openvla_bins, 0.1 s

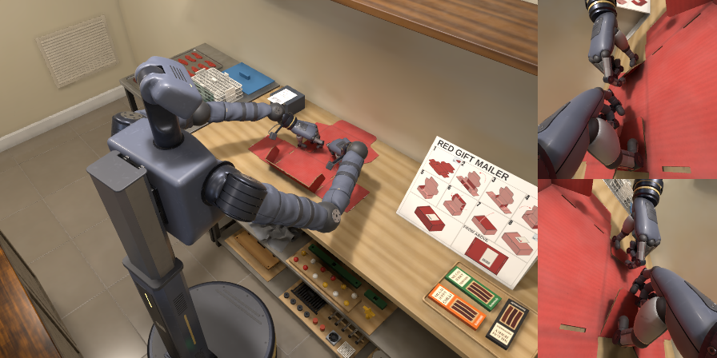R 269 -76 1708, 15 45 88, -49 -74 46, 25, tips 18 20 106, 17 75 107, 6 45 76, -10 40 65, -22 40 59. L 181 -127 1778, 36 58 73, -86 -10 50, 28, tips 18 -17 107, 16 -75 107, 6 -44 73, -9 -40 66, -21 -39 59. Base. Camera 1975, -5 -71 -70

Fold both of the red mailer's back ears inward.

127 129 131 128 128 128 62 128 128 128 128 128 128 128 128 127 128 128 128 128 128 128 127 121 122 128 128 128 89 127 129 128 128 126 128 128 128 128 128 128 128 128 128 128 128 128 128
